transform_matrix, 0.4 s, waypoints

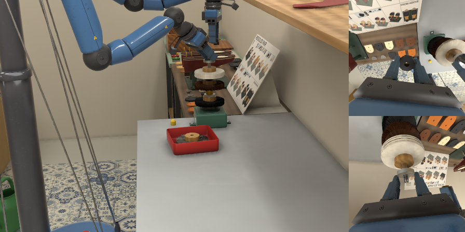R 602 -84 275, 66 17 -73, -24 97 0, 40. L 678 76 309, 0 0 -100, -54 -84 0, 38. Base. Camera -56 -1913 682, 25 91 -32, 96 -28 -4
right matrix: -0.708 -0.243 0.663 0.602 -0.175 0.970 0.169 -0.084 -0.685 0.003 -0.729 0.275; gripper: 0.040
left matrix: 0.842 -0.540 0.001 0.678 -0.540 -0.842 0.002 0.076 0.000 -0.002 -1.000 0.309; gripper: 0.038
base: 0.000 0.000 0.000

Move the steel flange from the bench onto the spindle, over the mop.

right matrix: -0.706 -0.243 0.665 0.600 -0.175 0.970 0.169 -0.083 -0.686 0.003 -0.728 0.267; gripper: 0.000
left matrix: 0.842 -0.540 -0.001 0.680 -0.540 -0.842 0.001 0.077 -0.001 0.000 -1.000 0.308; gripper: 0.028
